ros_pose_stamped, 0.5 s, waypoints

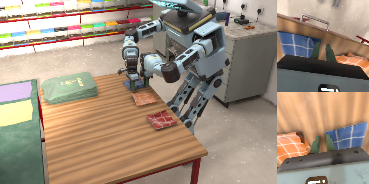R 492 37 808, 1 -3 -100, 7 -100 3, 21. L 383 29 806, 0 -3 -100, -7 100 -3, 21. Base. Camera 1007 1530 1693, -30 -81 -50, -93 36 -2
right_pose: {position: {x: 0.4924, y: 0.0370, z: 0.8081}, orientation: {x: 0.999, y: 0.033, z: 0.005, w: 0.016}}
right_gripper: {position: 0.0211}
left_pose: {position: {x: 0.3828, y: 0.0287, z: 0.8061}, orientation: {x: -0.033, y: 0.999, z: -0.016, w: 0.001}}
left_gripper: {position: 0.0211}
base: {forward: 0.0000, left: 0.0000, turn_left: 0.000}

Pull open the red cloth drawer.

right_pose: {position: {x: 0.4916, y: 0.0486, z: 0.8362}, orientation: {x: 1.000, y: 0.029, z: 0.004, w: 0.000}}
right_gripper: {position: 0.0241}
left_pose: {position: {x: 0.3822, y: 0.0414, z: 0.8343}, orientation: {x: -0.033, y: 0.999, z: 0.000, w: 0.001}}
left_gripper: {position: 0.0241}
base: {forward: 0.0000, left: -0.0002, turn_left: 0.000}
